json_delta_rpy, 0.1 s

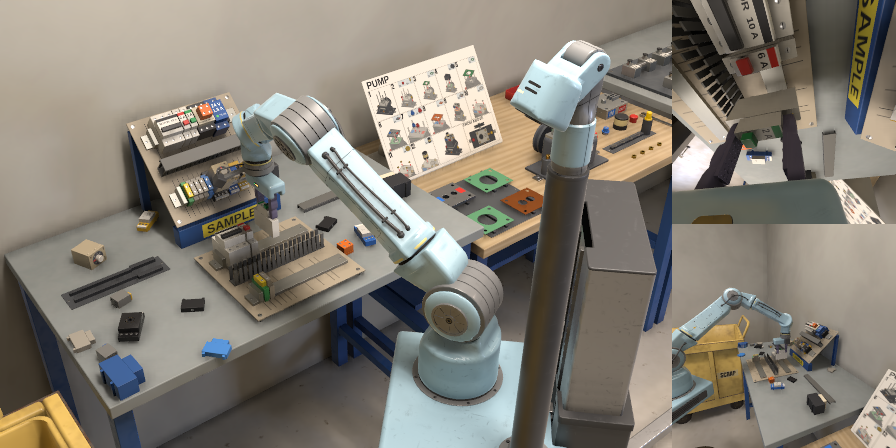R 525 -377 117, 0 0 -100, 71 -71 0, 44. Base. Camera 62 1122 1089, 16 -82 -55, -98 -17 -3

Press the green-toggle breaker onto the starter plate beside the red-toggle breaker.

{"arm": {"position": {"x": 6.7, "y": 3.9, "z": -9.2}, "grip": 0.48}}
